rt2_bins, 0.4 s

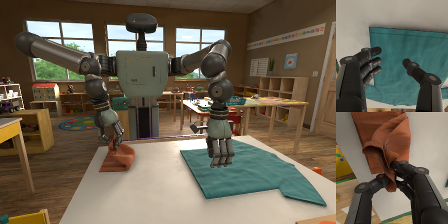R 465 -144 883, 2 22 -98, 9 97 22, 2, tips 0 -6 142, 23 3 143, 0 14 147, -23 4 144. L 653 217 881, -1 0 -100, -100 0 1, 43, tips 0 31 145, 23 -30 146, 0 -29 147, -23 -29 147. Base. Camera 1131 -38 1167, -96 18 -23, 18 98 0

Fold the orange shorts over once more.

0 126 108 115 134 128 128 255 128 128 128 128 128 128 128 128 128 128 128 128 128 128 128 128 128 128 167 128 128 128 128 128 128 128 128 128 128 128 128 128 128 128
